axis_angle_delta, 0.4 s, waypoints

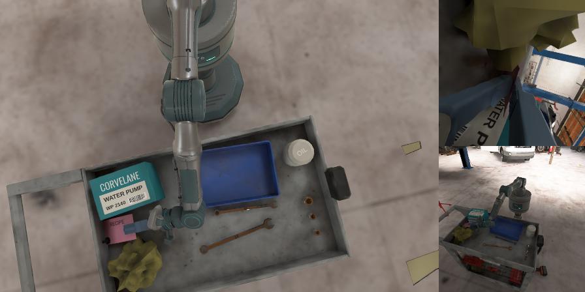R 737 -396 962, 2 -96 -28, -7 -28 96, 2. Camera 648 -55 1953, -11 3 -99, 24 97 0

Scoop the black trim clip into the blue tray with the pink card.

position: 0.1 0.5 2.0; rotation: -1.00 0.02 -0.10 9.7; gripper: 0.0
